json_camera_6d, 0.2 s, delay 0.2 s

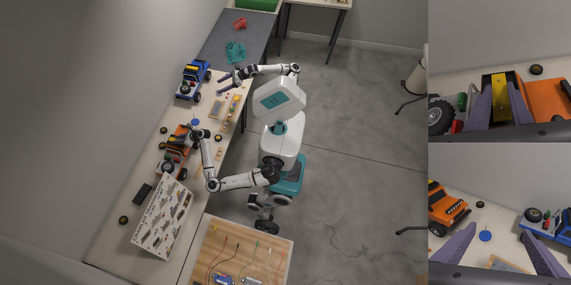R 35 -380 1823, -81 31 50, 1 -84 54, 90. L -247 -18 1737, -73 11 67, 33 -80 49, 29. Base. Camera 2441, -7 -55 -84
{"right": {"position": [0.035, -0.380, 1.823], "rotation": [-0.583, -0.449, -0.677, 0.014, -0.839, 0.544], "gripper": 0.090}, "left": {"position": [-0.247, -0.018, 1.737], "rotation": [-0.596, -0.584, -0.550, 0.331, -0.804, 0.495], "gripper": 0.029}, "base": [0.000, 0.000, 0.000]}

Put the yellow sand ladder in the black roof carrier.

{"right": {"position": [0.035, -0.380, 1.823], "rotation": [-0.583, -0.449, -0.677, 0.013, -0.839, 0.544], "gripper": 0.090}, "left": {"position": [-0.247, -0.018, 1.738], "rotation": [-0.597, -0.585, -0.549, 0.331, -0.803, 0.495], "gripper": 0.041}, "base": [0.000, 0.000, 0.000]}
